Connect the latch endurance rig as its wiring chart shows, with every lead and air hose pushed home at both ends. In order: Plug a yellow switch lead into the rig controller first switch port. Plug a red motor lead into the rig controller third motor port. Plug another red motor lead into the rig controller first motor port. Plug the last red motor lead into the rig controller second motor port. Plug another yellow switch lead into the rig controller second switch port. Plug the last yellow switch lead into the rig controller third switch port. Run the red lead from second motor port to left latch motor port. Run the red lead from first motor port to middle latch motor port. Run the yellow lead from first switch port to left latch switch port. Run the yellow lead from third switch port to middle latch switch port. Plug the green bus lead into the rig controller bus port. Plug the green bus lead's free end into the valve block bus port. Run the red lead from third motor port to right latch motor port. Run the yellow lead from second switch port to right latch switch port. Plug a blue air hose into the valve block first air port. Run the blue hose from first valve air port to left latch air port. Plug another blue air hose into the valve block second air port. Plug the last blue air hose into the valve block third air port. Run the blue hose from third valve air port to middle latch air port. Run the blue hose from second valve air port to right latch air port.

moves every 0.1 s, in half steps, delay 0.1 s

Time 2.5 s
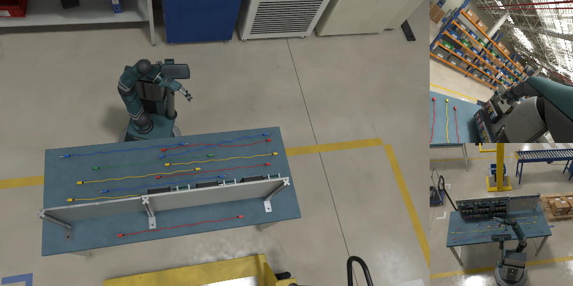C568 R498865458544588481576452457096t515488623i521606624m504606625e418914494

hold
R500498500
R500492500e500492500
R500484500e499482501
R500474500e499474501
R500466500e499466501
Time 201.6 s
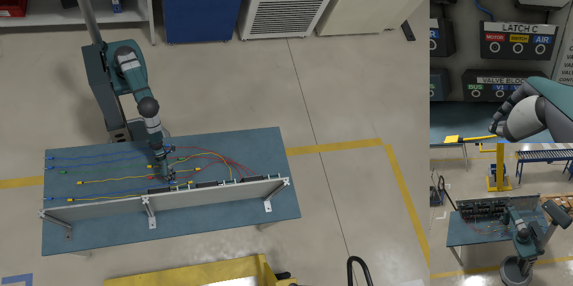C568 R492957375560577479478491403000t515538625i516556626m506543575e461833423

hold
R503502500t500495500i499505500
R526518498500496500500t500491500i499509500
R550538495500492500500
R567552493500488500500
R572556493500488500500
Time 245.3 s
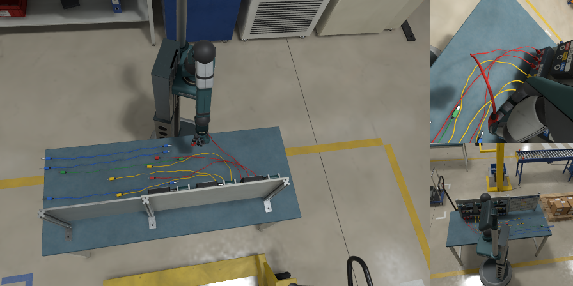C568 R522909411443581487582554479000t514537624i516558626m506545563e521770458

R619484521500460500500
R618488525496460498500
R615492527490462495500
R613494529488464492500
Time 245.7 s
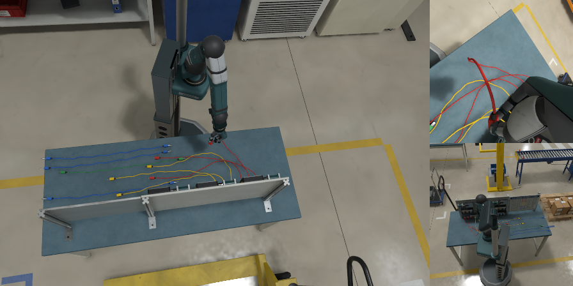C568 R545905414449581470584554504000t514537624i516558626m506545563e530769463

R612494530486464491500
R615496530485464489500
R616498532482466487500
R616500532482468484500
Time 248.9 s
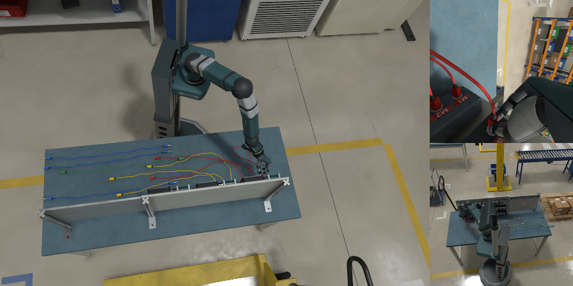C568 R617930375494558419594530515000t514537624i516558626m506545563e567809440

R500500492500500503500
R500502489501494510500
R501502483499490517500
R501502477498490515500
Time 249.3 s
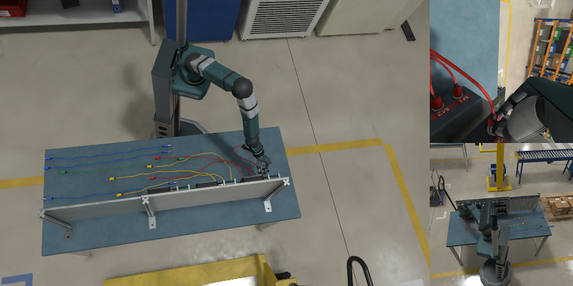C568 R617930375494559419593533517000t514537624i516558626m506545563e567809440

R503502473498494510500
R502502476500498506500
hold
hold
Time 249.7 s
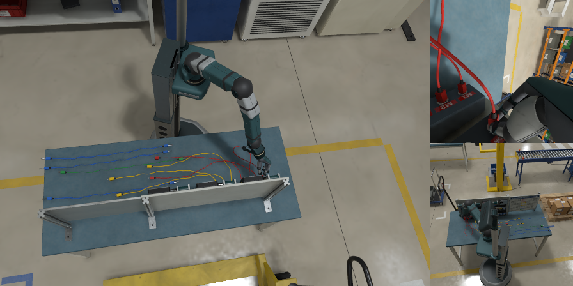C568 R617930373493558419589541521000t515537624i516559626m506545563e566809440

R500502492
R500502497500500500500t503526489i505471487
R499502499t501509497i502490497
Rt500499500i500501500
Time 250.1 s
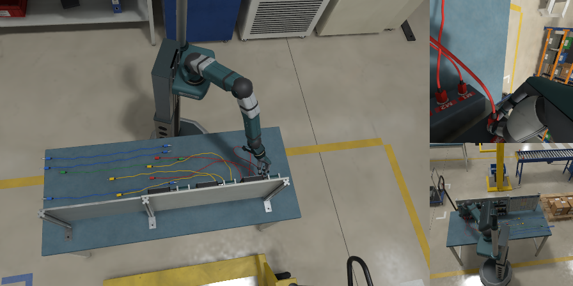C568 R617930374493558419589541522000t515537624i516559626m506545563e566809440

R500500497t500497500i499502499
Rt500495500i499504499
R501500499t500491500i499506499m500498503
Rm500499503
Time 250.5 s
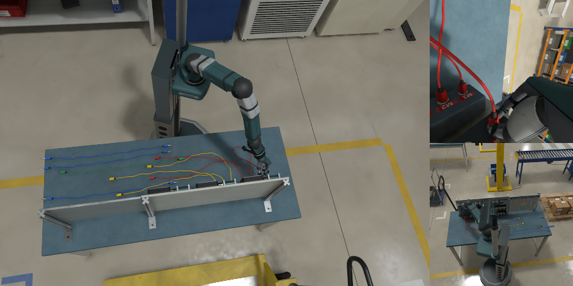C568 R617930373493558419589540522005t515534624i515563626m506545563e566809440

Rt501496501i500502500m500499507
Ri500499500m500500504
hold
Rm500500502
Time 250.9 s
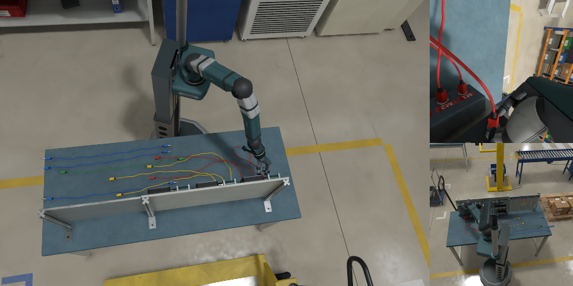C568 R617930373493558419589540522013t515527625i515567626m507544569e566809440

hold
Rm500500502
R498498504500500500500m500500502
R499484525500496500500m500500502
R495468551500494500500t500501500i500499500m500500502
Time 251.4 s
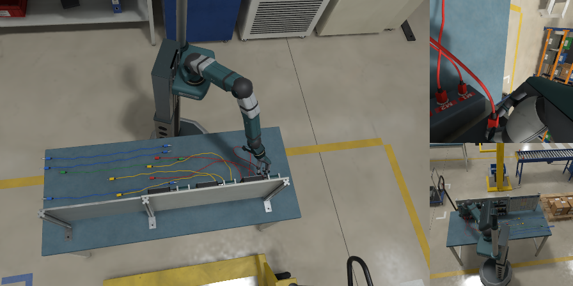C568 R617930374494558419589540522012t515528625i515566626m507543572e566809440

R473460565m500500502
R446460563500502497500t500502500
R419468548500510494500i500498500
R398478528502518493500
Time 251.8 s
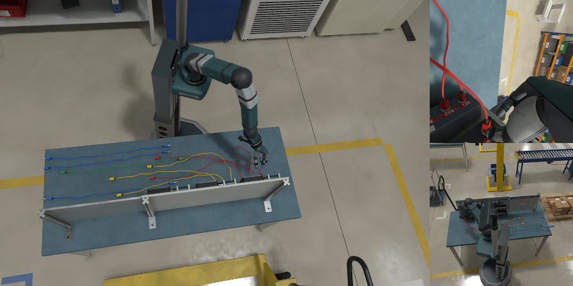C568 R610922387496558419589539523010t516529625i515566626m507543574e564798446

R389492510503524492500i500499500
R387504501503526492500
R387518501502526493500
R391528505500526492500
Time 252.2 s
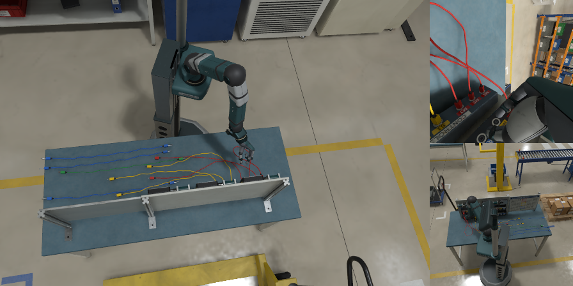C568 R587921390486560421594533508009t516530625i515564626m507543574e555791445

R392534510500526492500
R392538512502526493500
R390540514500528492500
R390540514500530492500
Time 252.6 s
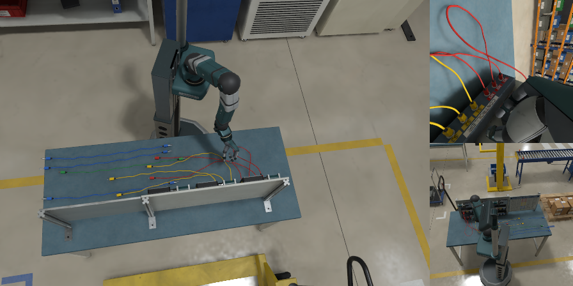C568 R564928393475562426596527490009t516530625i515564626m507543574e549795437

R392540515499530493500
R390540517499532493500
R390540517498534491500
R392540515498534491500
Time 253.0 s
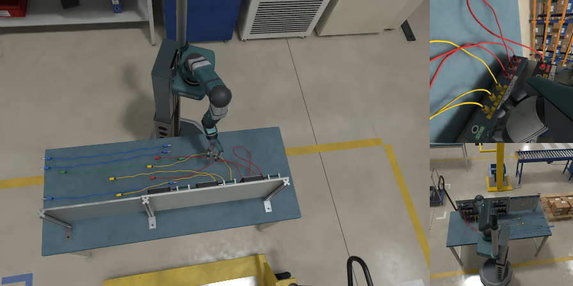C568 R542937398463564433593521468009t516530625i515564626m507543574e541806426

R392540515499536493500
R392538515497538494500
R392538515496538493500
R392540515496540493500
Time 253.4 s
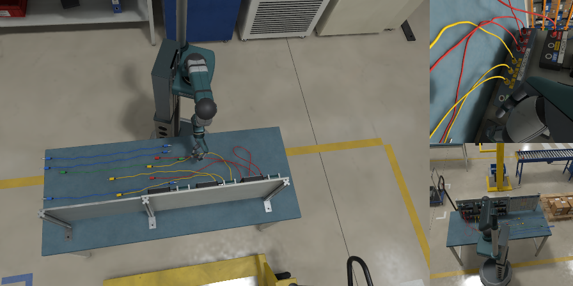C568 R519945402450566443582515445009t516530625i515564626m507543574e526818416

R390540517496540493500
R389540515495540494500
R390540517495540494500
R390538517495540494500
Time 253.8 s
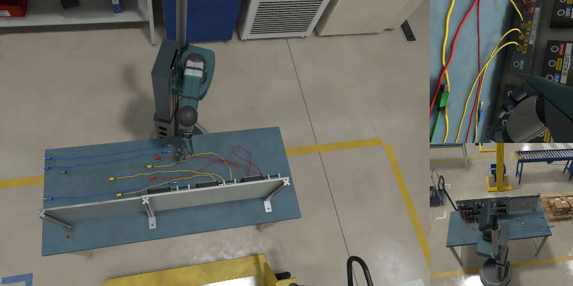C568 R496954405439567457563508423009t516530625i515564626m507543574e506831412

R390538517495540494500
R393538517495540494500
R403534516495536494500
R419528512496528496500
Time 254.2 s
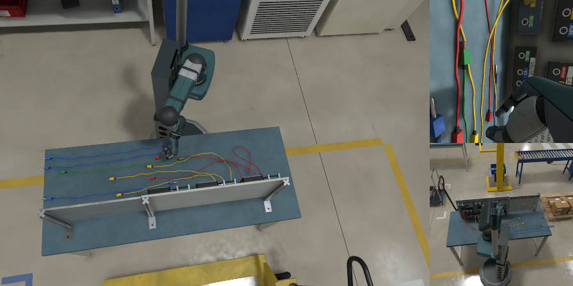C568 R474962410433569473539502408009t516530625i515564626m507543574e485840416

R450516508497516497500
hold
hold
R500500500
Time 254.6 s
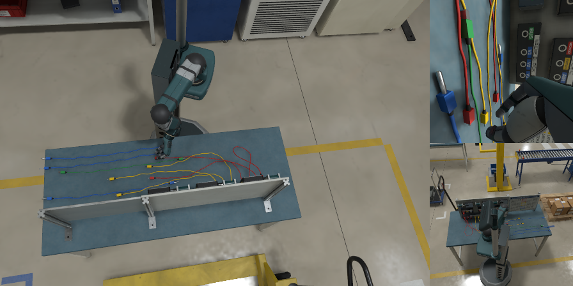C568 R465965411431570479529500404009t516530625i515564626m507543574e476843420

R500504500500500500500
R500522500497502500500
R501540501494502500500
R501546501494502500500
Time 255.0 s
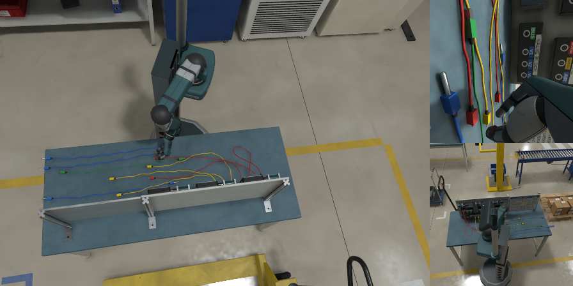C568 R465968411431569479528499404009t516530625i515564626m507543574e476845420

R501544501496502498500
R500536500
R500526500
R501514499
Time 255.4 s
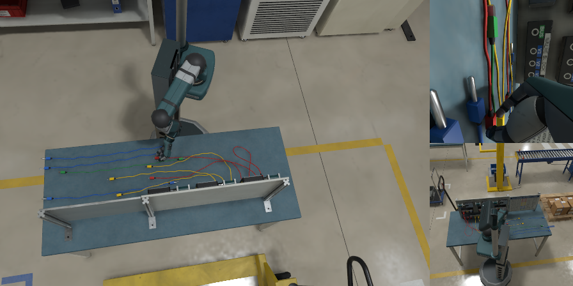C568 R465977411431569478527496404009t516530625i515564626m507543574e476856420

hold
hold
Rt500506500i500494500
hold
Rt500507500i500494500
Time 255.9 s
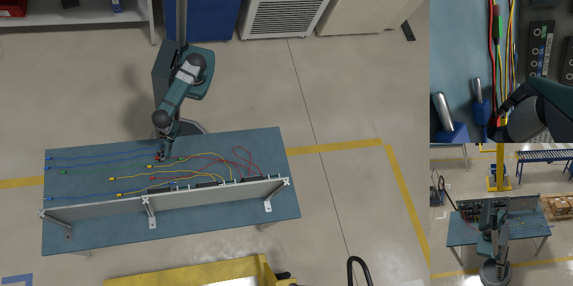C568 R465978411431569478527496404008t515531625i515563626m507543574e476857420

Rt500502499i500498499
Rt502512496i502488496m500500499
Rt503522491i504478491m500500497
Rt504529487i506472487
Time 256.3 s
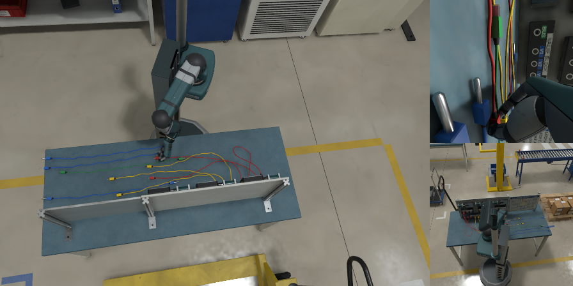C568 R465978411431569478527496404002t515534625i516559626m507543574e476857420

Ri505473487m500500497
R500498500m500500497
R500480500m500500497
R501460501m500500497
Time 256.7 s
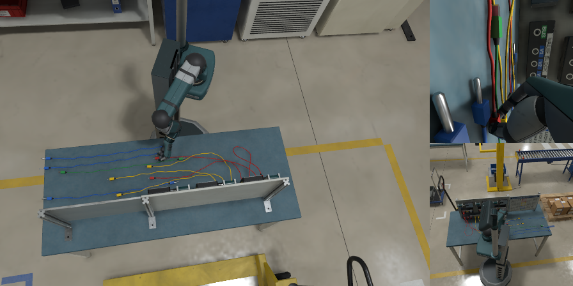C568 R465978411431569478527496404000t515536624i516559625m507544570e476857420

R501448501
R499450501i505472486m500500497
R499468501
R500488500m500500497
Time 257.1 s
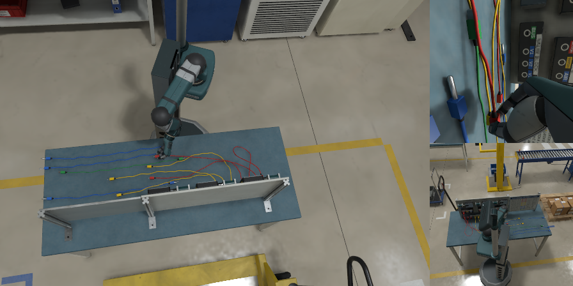C568 R466968411432569478527496404000t515536624i516559625m507544567e476848420

hold
hold
R499500501t504527488i505473487m500501499
hold
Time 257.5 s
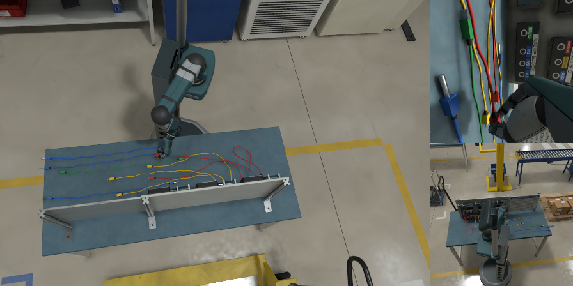C568 R466967411432569478527496404000t515536624i516559625m507544564e476846420

R501496499503498500500t505530486i506469484
R513476493517492498500t505533484i506467482
R526454490534482496500
R535440487543476496500t505533483i506466481
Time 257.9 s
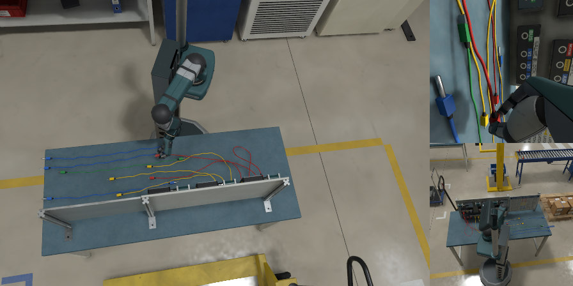C568 R467963410433572481531504405000t515536624i516558625m507545563e477842419

R537434487544474495500
R543430490544472495500t506533483
R549424491544470495500
R558418495543466496500
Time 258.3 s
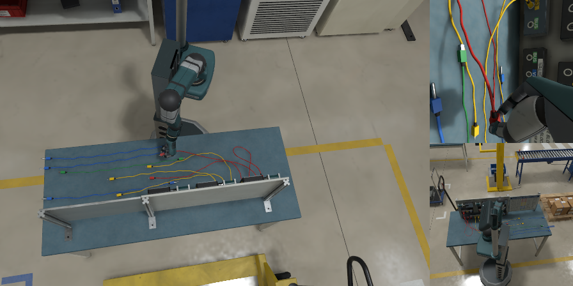C568 R476950409438578492549531419000t514537624i517559625m507545563e486814422

R565412500538464497500
R573414503533462500500
R582420506528458501500
R589428508522454504500
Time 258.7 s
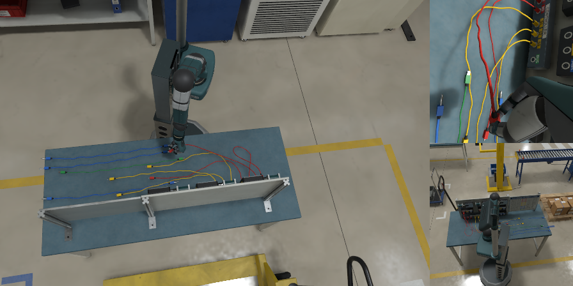C568 R490932409440579495568548445000t514537624i517559625m507545563e500790434

R594434511517452504500
R599440513513450505500
R600444514513450505500
R601452516511448506500
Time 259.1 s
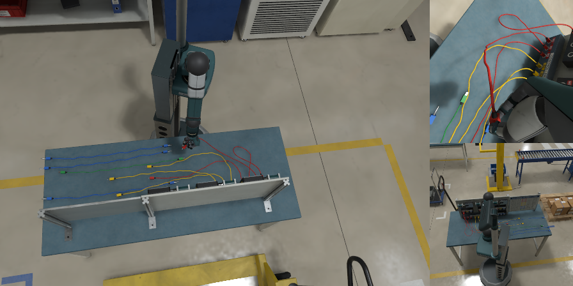C568 R509919411441579482580556478000t514537624i517559625m507545563e514777447

R603458514510448505500
R603468514508448506500
R601476510507450505500
R599494490501452504500
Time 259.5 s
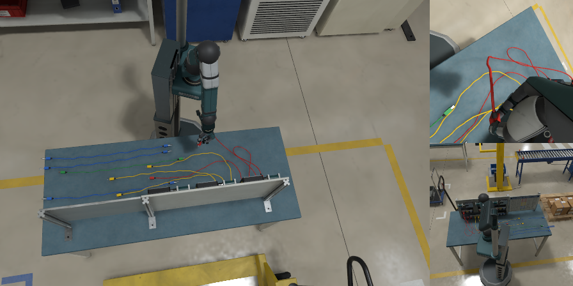C568 R529910413447578466580559512000t514537624i517559625m507545563e524771457

R595512464497454503500
R580532440489462500500
R563544423480472496500
R549552417471478492500
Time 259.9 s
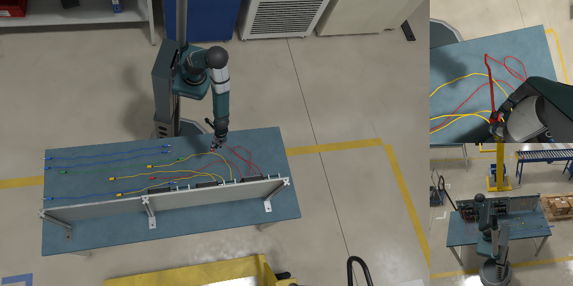C568 R546914403458575448572562532000t514537624i517559625m507545563e533775454

R540552417466484490500t507533483
R532548422468490492500
R524542426473494492500
R518534431480498494500
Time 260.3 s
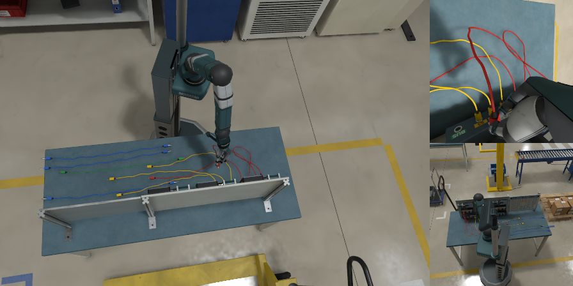C568 R554924385468564430572564526000t515537624i517559625m507545563e539786441

R513530437486502494500
R511528441487502495500
R511524447490502495500
R507514466
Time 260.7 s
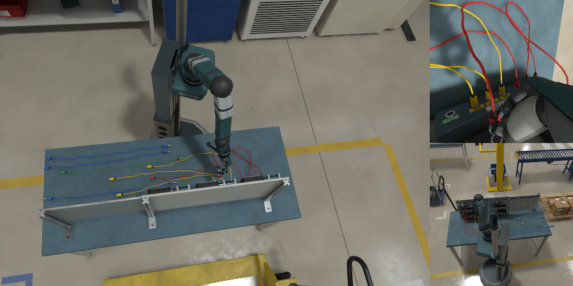C568 R557930372470558424575564519000t515537624i517559625m507545563e541796433

hold
hold
hold
hold
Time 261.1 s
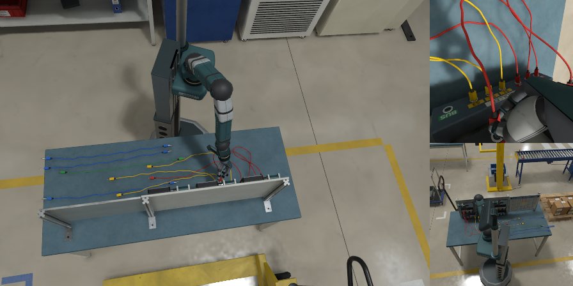C568 R557931369470557423575563517000t515537624i517559625m507545563e541799431

R500500500500500500500
R500500500
hold
hold
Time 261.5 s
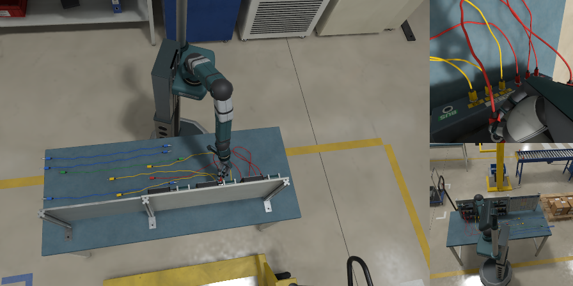C568 R557931369470557423575563517000t515537624i517559625m507545563e541799431

hold
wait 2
R503498489503498503500
R505498479505496506500
R505498476
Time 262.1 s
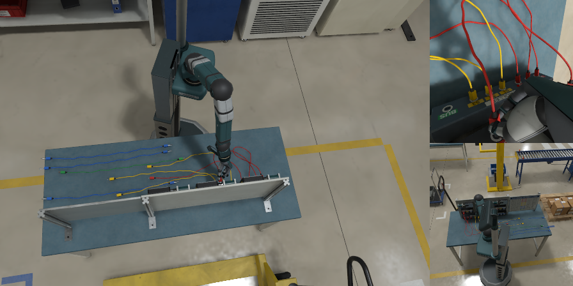C568 R558931367470557424574564519000t515537624i517559625m507545563e541799430

R504498480503500503500
hold
R503500492500500500500t506532484
R502500493
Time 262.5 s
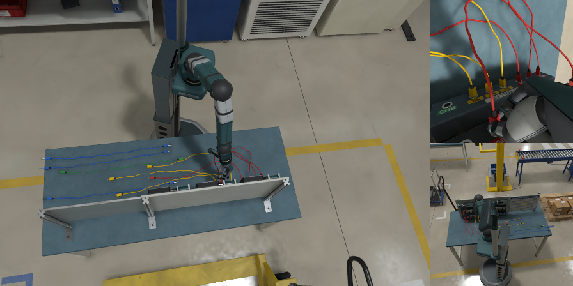C568 R558931365469559425573565521000t517537624i517559625m507545563e541800430

hold
hold
hold
hold
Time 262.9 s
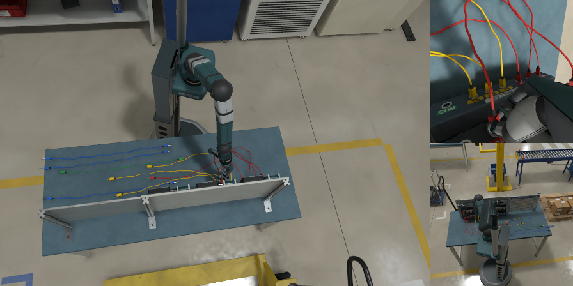C568 R558931365469559425573565521000t518537624i517559625m507545563e541800430

Rt503532484
R499498490504498504500
R499496484514490512500
R501496477516488515500
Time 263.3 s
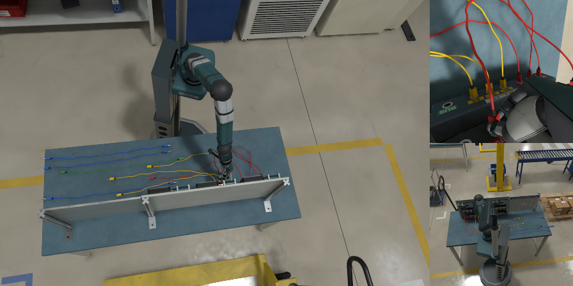C568 R558931365469560426571566524000t518537624i517559625m507545563e541800430

R503496473514490512500
R503498473510494507500
R502498476
Rt500531485
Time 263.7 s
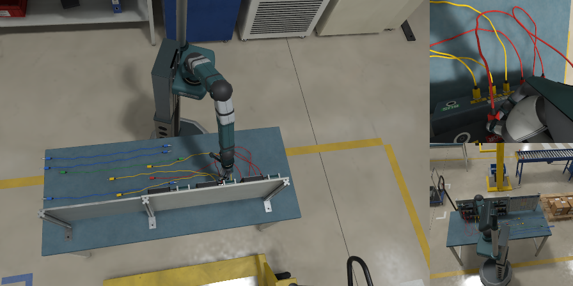C568 R558931362469565430564568535000t520537624i516559625m507545563e541801429

hold
R498500486
R498500489t498530485
R499500496500500500500
R499500499t498516494i503481492
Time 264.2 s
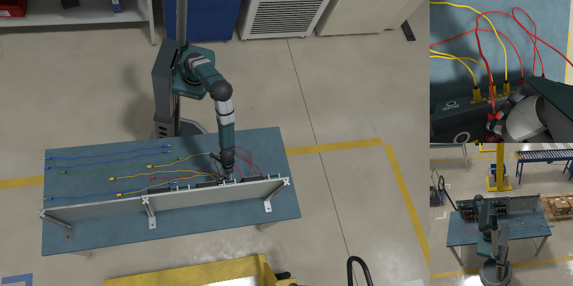C568 R558930362469565430564568535000t521538624i516559625m507545563e541801429

R499500499t501500500i501500500
R501500499t501498500i500502500
Rt501496500i500503500
Rt498492500i499505499m500500502
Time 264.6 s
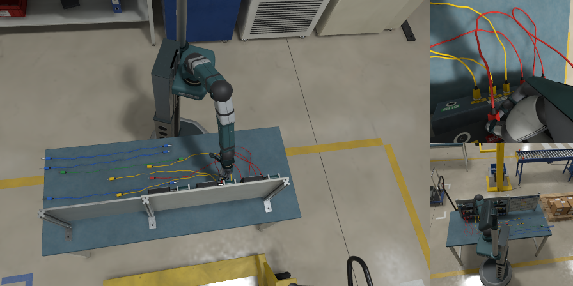C568 R558930363469565431564568536002t521536624i517562626m507545563e541800429

Rt496492500i499506499m500499505
Rt496495500i499503500m500500506
Rt495497500i499500500m499500506
Rt495497501m499500503
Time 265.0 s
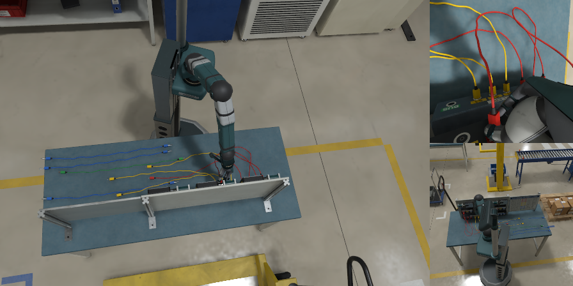C568 R558931363469565431564568536011t519530624i516567625m507544568e541800429

Rt494497501i500499500m500500502
Rt494497501m500500502
Rt493496501m500500502
Rm500500502
R505490509500498500500m500500502
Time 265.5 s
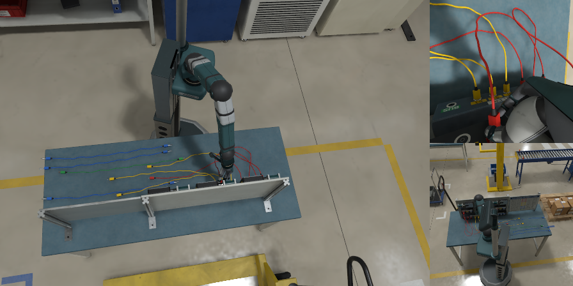C568 R558931363469565431564568536011t517529624i515566625m506544572e541800429

R513472529500494500500t493496500
R502458544499498499500t499503499i500497499
R480450549496508496500t503502500i500498500m500500501
R449456539493522490500t504505500i500498500
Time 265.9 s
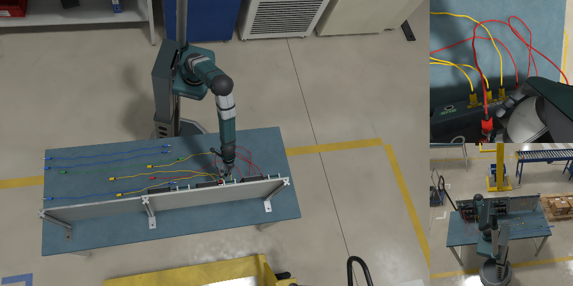C568 R559924369470565430564568536011t512528624i515565625m506544574e541795434

R418476529491534487500t503508499i501494499m500500498
R400502521489542485500t501500500i499500500m499500500
R397520521488544484500m500500501
R397534521488544484500i499503501
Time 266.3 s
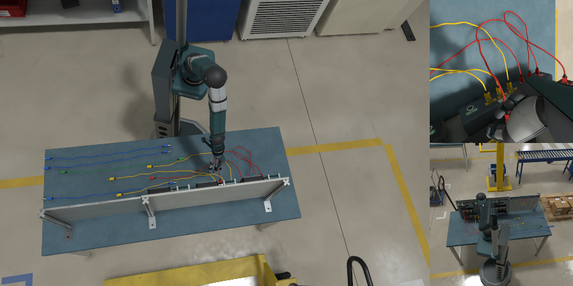C568 R542921376459563434577562513006t516532624i515562625m506544573e533787438

R399542520488544484500
R400548518488544484500
R400550518486544485500
R401550520485544484500
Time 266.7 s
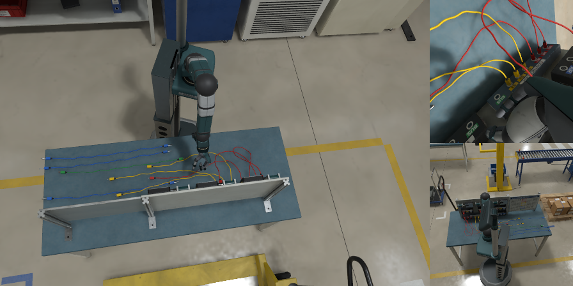C568 R521930381447563444583552481010t515529624i515565626m507544575e524792431

R403552521485544484500
R401552520484544485500
R400550518484544485500
R400550518484544485500
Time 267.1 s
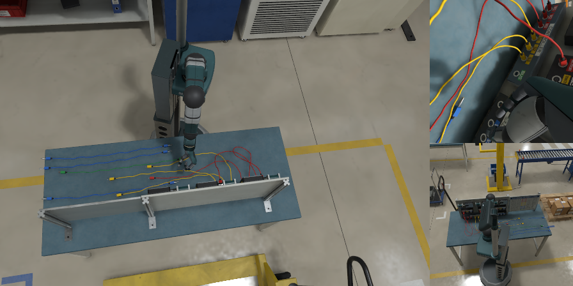C568 R500941386438565456577539449010t515529624i515565626m507544575e512803422

R401552520481544485500
R401552520479544486500
R401550520479544486500
R401550520479544486500
